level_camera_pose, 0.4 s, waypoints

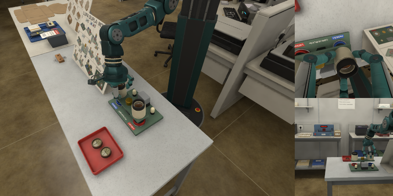R -114 489 513, 1 97 26, 2 -26 97, 50, tips 0 -32 151, 29 17 152, -29 17 152. Base. Camera 588, 1 73 69, 100 -1 0
R472622378501597526502474597050t500500500i500500500m500500500 B500500500

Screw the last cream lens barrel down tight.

R472622378501597526503474596056t500497500i502502501m497501500
